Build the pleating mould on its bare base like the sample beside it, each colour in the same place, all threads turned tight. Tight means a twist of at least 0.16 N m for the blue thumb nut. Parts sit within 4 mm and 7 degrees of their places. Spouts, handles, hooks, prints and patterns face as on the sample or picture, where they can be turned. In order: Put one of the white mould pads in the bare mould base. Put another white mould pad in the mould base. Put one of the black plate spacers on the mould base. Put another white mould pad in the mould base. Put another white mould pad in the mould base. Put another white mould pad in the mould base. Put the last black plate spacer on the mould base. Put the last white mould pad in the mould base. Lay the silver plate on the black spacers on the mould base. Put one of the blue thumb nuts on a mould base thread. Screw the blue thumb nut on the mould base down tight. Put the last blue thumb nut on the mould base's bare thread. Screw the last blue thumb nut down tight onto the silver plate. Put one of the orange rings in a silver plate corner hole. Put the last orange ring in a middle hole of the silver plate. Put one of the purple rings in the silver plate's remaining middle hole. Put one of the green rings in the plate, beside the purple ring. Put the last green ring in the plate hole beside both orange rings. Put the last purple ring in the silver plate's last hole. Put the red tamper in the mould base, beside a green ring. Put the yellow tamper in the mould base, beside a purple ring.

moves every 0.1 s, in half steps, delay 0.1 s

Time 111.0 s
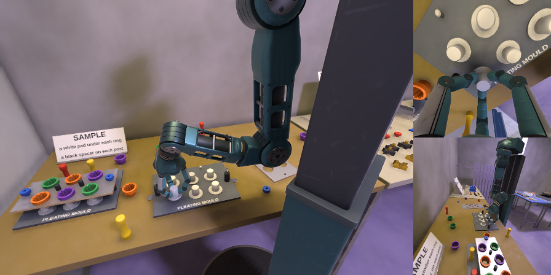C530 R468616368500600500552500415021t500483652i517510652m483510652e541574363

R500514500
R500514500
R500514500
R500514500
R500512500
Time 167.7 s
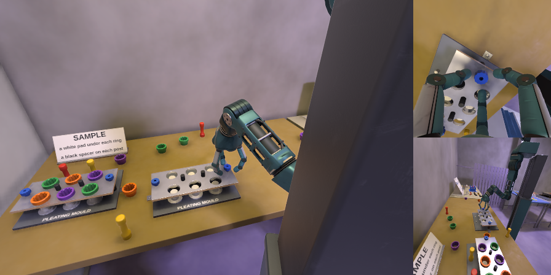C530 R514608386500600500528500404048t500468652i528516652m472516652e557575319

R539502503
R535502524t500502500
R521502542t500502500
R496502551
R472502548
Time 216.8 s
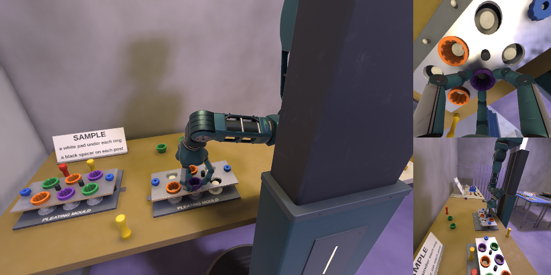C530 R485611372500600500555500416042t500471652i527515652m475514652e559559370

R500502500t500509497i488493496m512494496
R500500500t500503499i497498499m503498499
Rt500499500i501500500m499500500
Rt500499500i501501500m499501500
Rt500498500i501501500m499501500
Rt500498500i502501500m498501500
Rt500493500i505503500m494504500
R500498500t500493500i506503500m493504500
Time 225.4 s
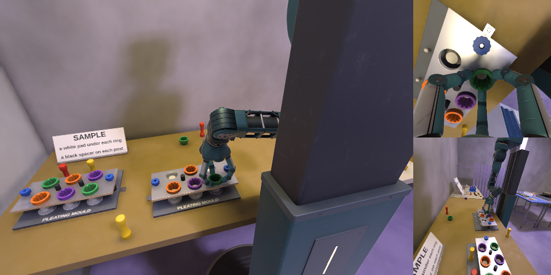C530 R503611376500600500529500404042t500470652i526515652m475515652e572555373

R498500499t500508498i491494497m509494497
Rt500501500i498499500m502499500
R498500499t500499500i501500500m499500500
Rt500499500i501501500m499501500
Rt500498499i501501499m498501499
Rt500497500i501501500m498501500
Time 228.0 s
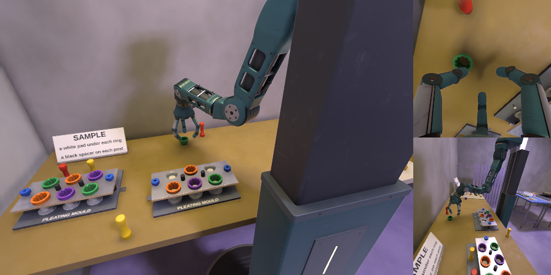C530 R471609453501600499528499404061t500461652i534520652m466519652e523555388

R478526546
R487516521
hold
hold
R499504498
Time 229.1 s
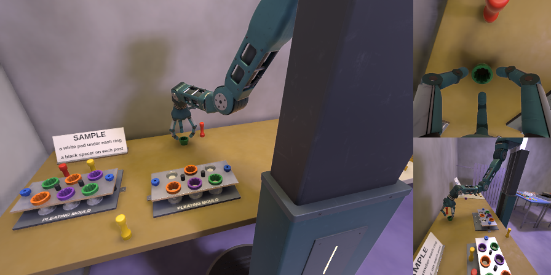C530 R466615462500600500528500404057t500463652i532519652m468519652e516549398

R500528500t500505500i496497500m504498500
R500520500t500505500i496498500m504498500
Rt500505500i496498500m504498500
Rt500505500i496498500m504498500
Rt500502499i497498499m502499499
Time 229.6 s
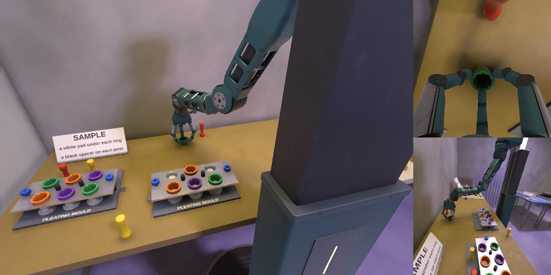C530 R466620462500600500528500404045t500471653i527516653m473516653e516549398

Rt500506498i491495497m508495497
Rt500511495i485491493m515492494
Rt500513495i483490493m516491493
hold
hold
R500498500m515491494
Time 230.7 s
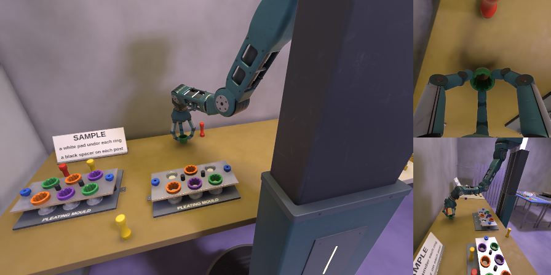C530 R466612458500600500529500404042t500472652i526515652m474515652e519552392

R497442380501492498500
R495458365500490500500
R495480357498490499500
R496494355498490499500
R496504355498490499500
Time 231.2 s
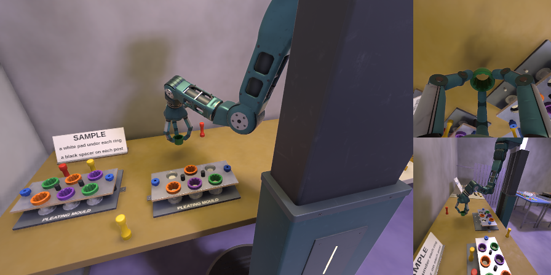C530 R465601425500600501536501407042t500472652i526515652m474515652e529558375

R495508357498490499500
R494512367498492499500
R495516379498492499500
R497518407
R497516434498496499500
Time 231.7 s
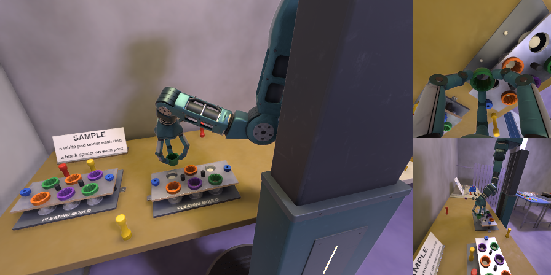C530 R464603392500600501544501410042t500472652i526515652m474515652e536560368

R498514464
R498510485
hold
hold
hold
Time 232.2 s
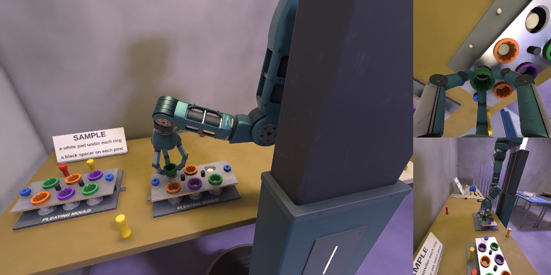C530 R464605385500600500544500410042t500472652i526515652m474515652e537560368

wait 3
R500504500
R501508498
R501512498
R500514500
R500514500
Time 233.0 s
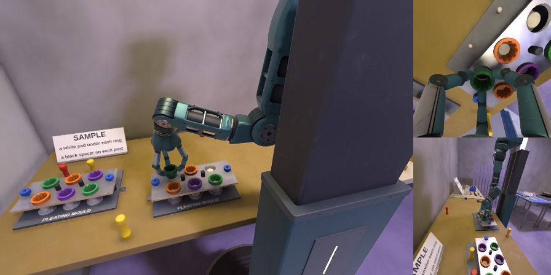C530 R464606385500600500544500410042t500472652i526515652m474515652e537560368

R500514500
R500514500
R500514500
R500514500
R500514500
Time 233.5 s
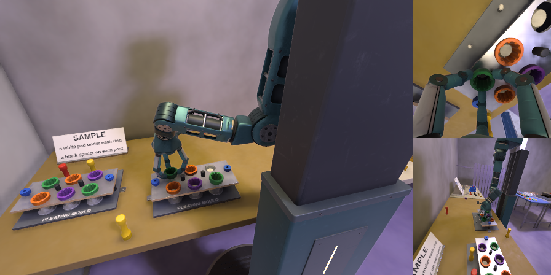C530 R464609385500600500544500410042t500472652i526515652m474515652e537560368

R500512500
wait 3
Rt500506498i492495497m508495497
R500500500t500499500i499500500m501500500
Ri501500500m499500500
Rt500499500i501501500m499501500
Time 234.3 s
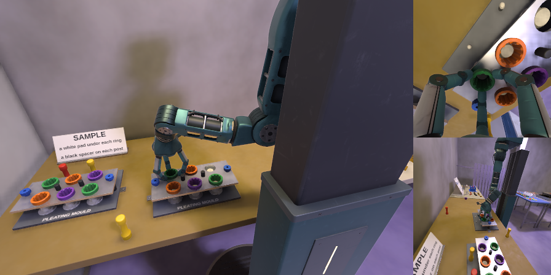C530 R464610385500600500544500410044t500470652i527515652m473516652e537560368

Rt500498500i502501500m498501500
Rt500497500i502501500m498501500
Ri501500500
R500498500t500494500i505503500m495503500
R500494500t500494500
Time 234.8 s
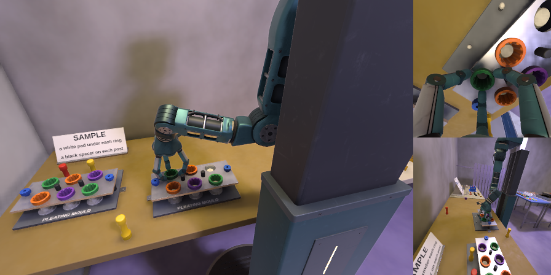C530 R464610385500600500544500410050t500467652i529517652m471517652e537560368

R501482502
R503466505t500497500
R512464514500504500500
R527474529500508500500
R549488552500516500500
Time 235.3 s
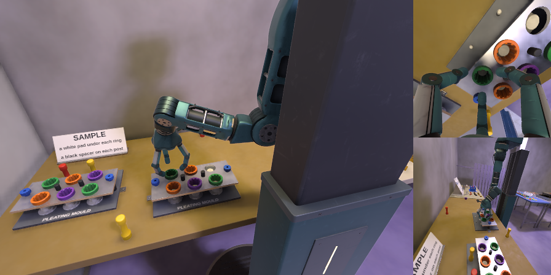C530 R465604387500600500543501410061t500461652i533519652m466519652e538560368

R570496573500522500500
R588502587500526500500
R599504593501530498500
R607502595501532498500
R609502594501532498500
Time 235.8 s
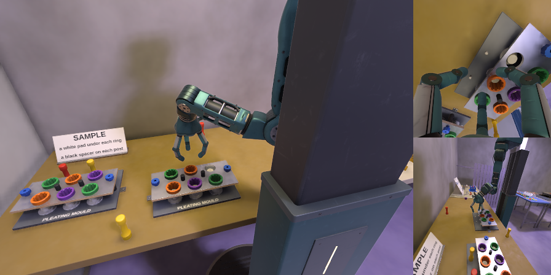C530 R483602405500600500525500403061t500461652i533519652m466519652e548560366

R613502589502532499500
R616504585502532499500
R619502584502534499500
R620502580501534498500
R623502577501534498500
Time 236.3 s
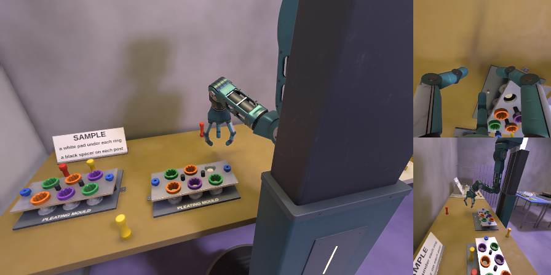C530 R512602427499600499497499400061t500461652i533519652m466519652e551559359

R627504572502532499500
R628506566502532499500
R631508563501534498500
R634512560501534498500
R636518556501532496500
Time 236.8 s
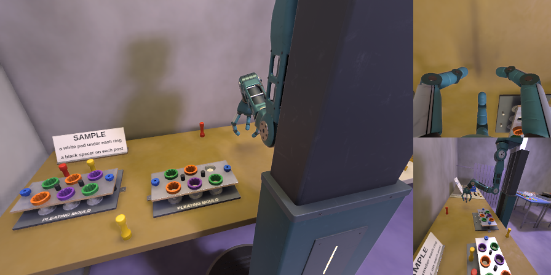C530 R548603446499600499465499406061t500461652i533519652m466519652e545560367

R635522551501532496500
R638524548501534498500
R640524542501534498500
R641524537501532498500
R641524532501530498500
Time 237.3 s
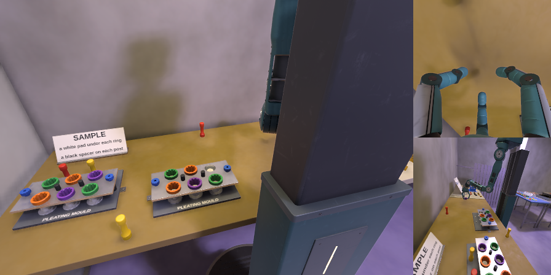C530 R583608458499600499439499421061t500461652i533519652m466519652e551558384

R640522528501530498500
R627520522501528496500
R609518519501524496500
R580514512501518498500
R550508509501512498500
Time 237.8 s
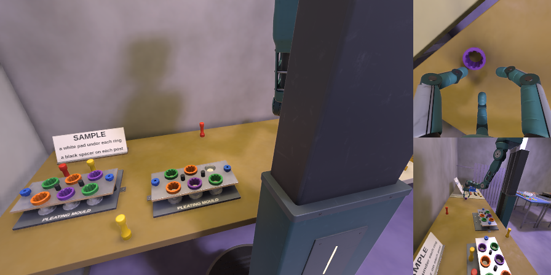C530 R614613463499600500422499437061t500461652i533519652m466519652e565552398

R524506503501506498500
hold
hold
hold
R499502502
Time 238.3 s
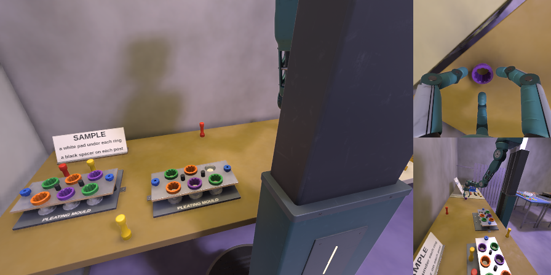C530 R619614464500600500420500440061t500461652i533519652m466519652e567550399

hold
hold
hold
R500506500500514500500
R500512500500528500500
R500522500500544500500
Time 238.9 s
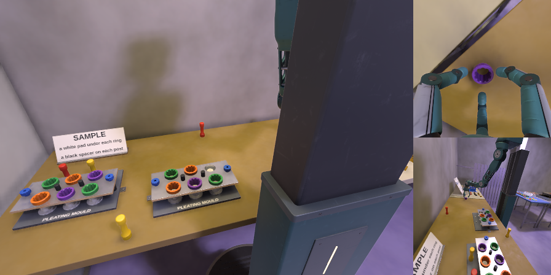C530 R619615464500600500415500448061t500461652i533519652m466519652e567550400

R500530500500550500500
R500526500500538500500
R500518500500518500500
hold
hold
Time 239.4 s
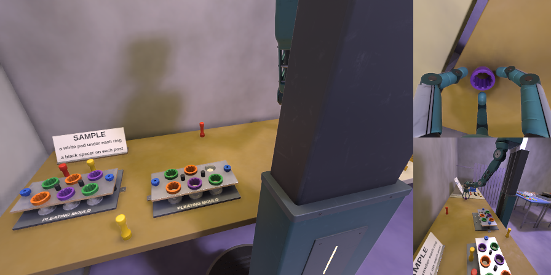C530 R619620464500600500404500471061t500461652i533519652m466519652e568548404

hold
Rt500504500i496498500m504498500
hold
Rt500504500i496498500
Rt500504500i496498500m503498500
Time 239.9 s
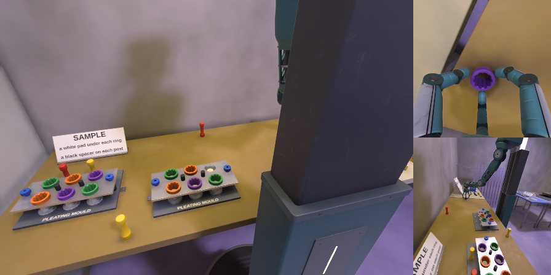C530 R619620464500600500404500471054t500464652i530517652m470518652e568548404

Rt500504500i496498500m503498500
Rt500504500i496498500m503498500
Rt500504500i496498500m503498500
Rt500504500i496498500m503498500
Rt500501500i499499500m501500500
Rt500505498i493496497m507496498
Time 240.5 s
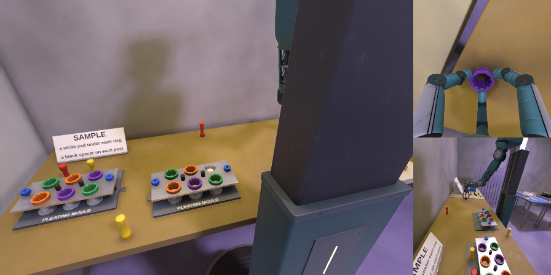C530 R619620464500600500404500471045t500469653i526515653m473516652e568548404

Rt500510496i486492494m513493495
Rt500513495i483490492m517490493
Ri484491493
Rm515491494
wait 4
R498496499
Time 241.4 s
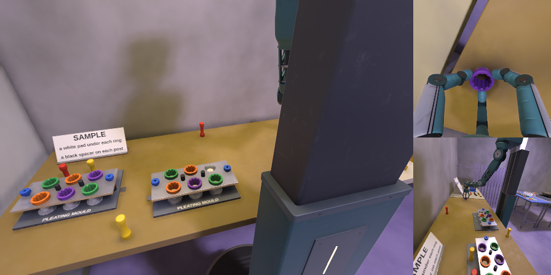C530 R619620464500600500404500471042t500470652i525514652m474515652e568548404

R494484498500498500500
R476462495500494500500
R454440492500488500500
R422428487500480500500
R398430479500474500500
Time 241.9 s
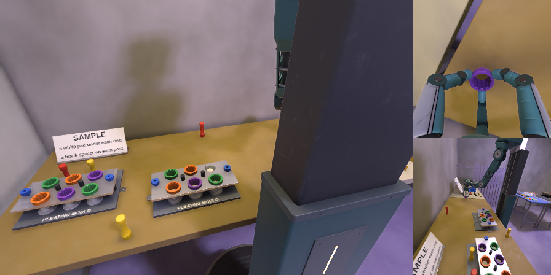C530 R611608462500600501407500464042t500470652i525514652m474515652e562552398

R377450471498468499500
R367474464498464501500
R364492459498462501500
R366500453499462502500
R370504448499462502500
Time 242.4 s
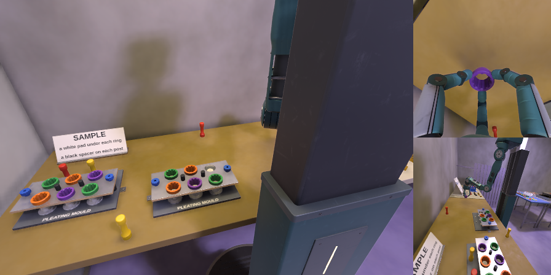C530 R578600453501600500422501437042t500470652i525514652m474515652e548559380

R371504442499462502500
R372504438499462502500
R374504433499462502500
R380506428499462502500
R381506424499462502500
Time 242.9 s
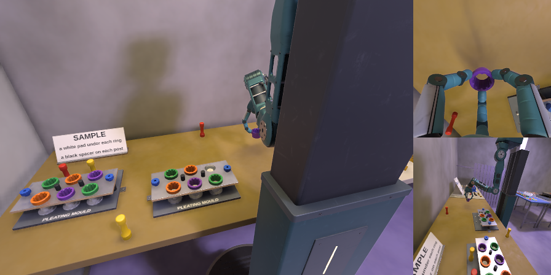C530 R549600439501600500444501417042t500470652i525514652m474515652e545560362

R385504419499462502500
R386504413497462503500
R390504408497462503500
R394504407499464502500
R399506405499464502500
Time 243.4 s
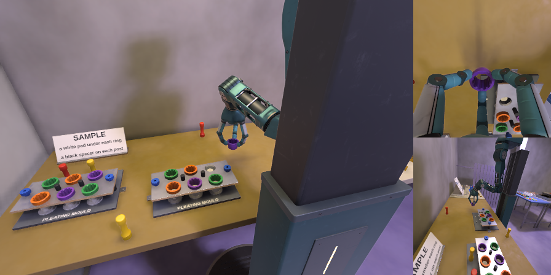C530 R520600417501600500475501403042t500470652i525514652m474515652e557558352

R406510405498466501500
R422516414498470501500
R438520429498476501500
R460520452498484501500
R477516474498492501500
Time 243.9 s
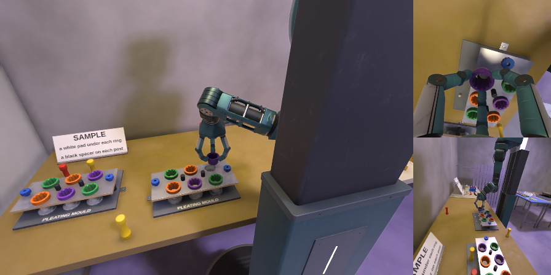C530 R500603395501600501501501400042t500470652i525514652m474515652e563558363

R488510490
R495506496499498502500
hold
hold
hold
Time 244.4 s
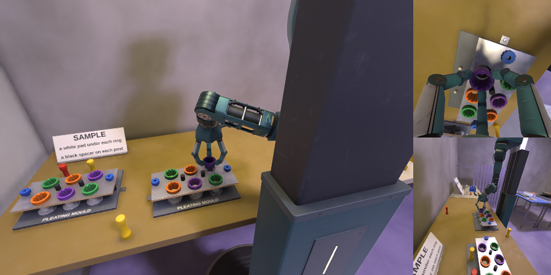C530 R498604394500600500503500400042t500470652i525514652m474515652e563558364

R500504500
R500506500
R500510500
R500512500
R500514500
R500514500
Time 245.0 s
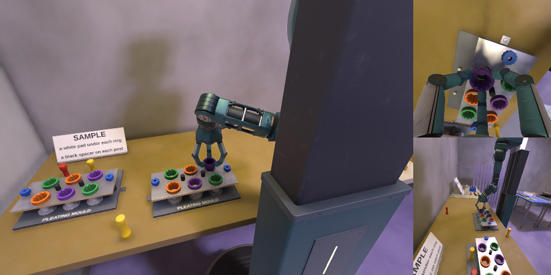C530 R498606394500600500503500400042t500470652i525514652m474515652e563558364

R502514501
R500514500
R500514500
R500514500
R500514500
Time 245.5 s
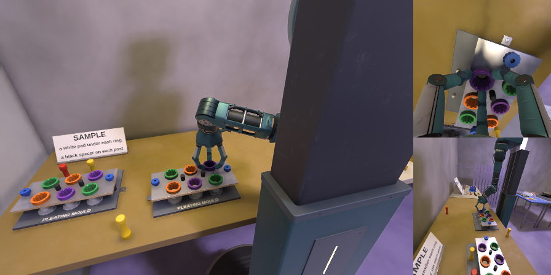C530 R499610394500600500503500400042t500470652i525514652m474515652e564558364

R500510500
hold
hold
Rt500511496i486492494
Rt500505499i493496498m507496498
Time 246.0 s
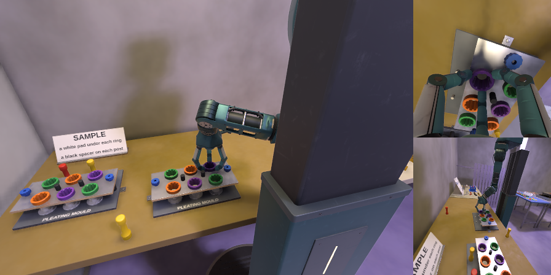C530 R499611394500600500503500400042t500470652i525514652m474515652e564558364

R500500500t500499500i500500501m500500501
Ri501500500m499500500
Rt500499500i501501500m499501500
Rt500498500i502501499m498501499
Rt500497500i503502500m497502500
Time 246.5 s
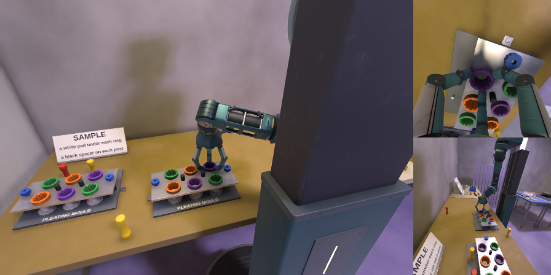C530 R499610394500600500503500400047t500468652i527516652m472516652e564558364

Rm499501500
Rt500501500i500500501m501499500
R500500500i499500500
R500492500m501499500
R499482502
R498470514
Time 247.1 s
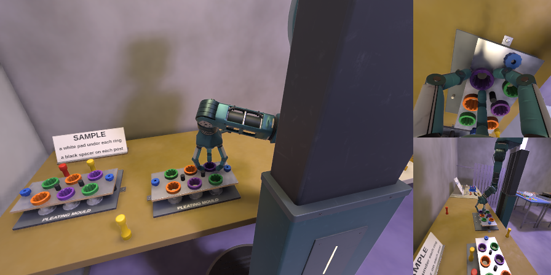C530 R499609394500600500503500400048t500468652i528516652m472516652e564558364

R497460530500502500500
R493458558
R490462589500502500500
R486472615500504500500
R485484631
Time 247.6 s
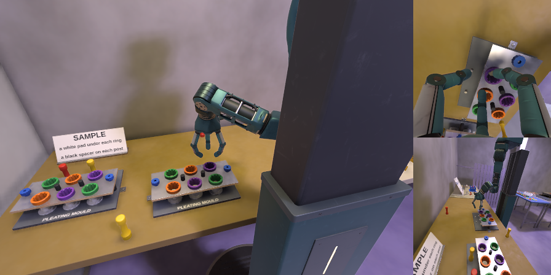C530 R497600405500600500502500400048t500468652i528516652m472516652e556559362

R486494642501504498500
R486500644502504499500
R486504644502504501500
R484510643502504501500
R484512643502504501500
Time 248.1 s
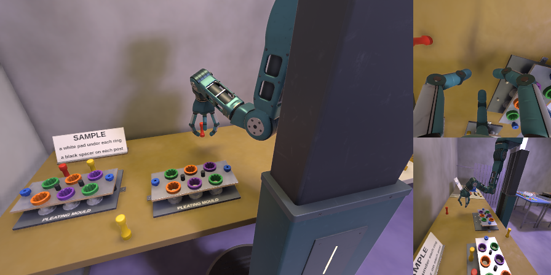C530 R493598444500600499498499400048t500468652i528516652m472516652e533558381

R482516641502504501500
R484518627502504501500
R486516609502504501500
R491514579
R492510548502502501500
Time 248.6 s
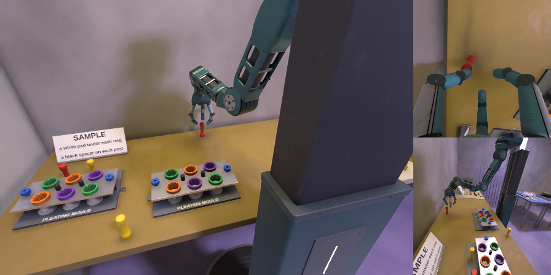C530 R490601474500600499495499400048t500468652i528516652m472516652e524550401

R496508522
hold
hold
R498502499
hold
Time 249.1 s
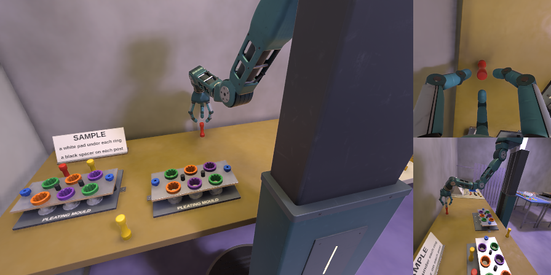C530 R490602481500600499494499400048t500468652i528516652m472516652e522547406

hold
R498516499t500502500i497498500m502499500
R498530499t500504500i496498500m504498500
R498538499i496498500
R498534499t500504500i496498500m504498500
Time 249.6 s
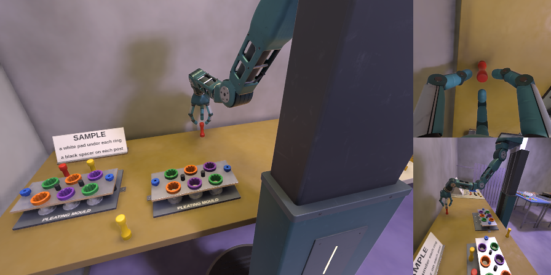C530 R489605481500600500494500400042t500470652i525515652m474515652e522547406

R500522500t500504500i496498500m504498500
R500510500t500504500i496498500m504498500
Rt500504500i496498500m504498500
Rt500504500i496498500m504498500
Rt500504500i496498500m504498500
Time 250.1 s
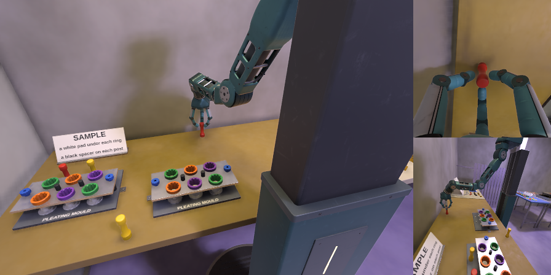C530 R489609481500600500494500400029t500477652i520511652m480512652e522547407

Rt500504500i496498500m504498500
Rt500504500i496498500m504498500
Rt500504500i496498500m504498500
Rt500499500i499500500m504498500
Rt500506497i491495495m508495496
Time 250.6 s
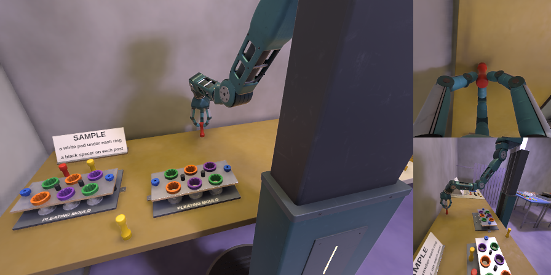C530 R489609481500600500494500400021t500481653i517510653m483510653e522547406

Rt500513493i482490489m517490490
Rt500517492i479488487m520489487
Rt500513495i484490491m515491491
R501496498t500512495
R498488493
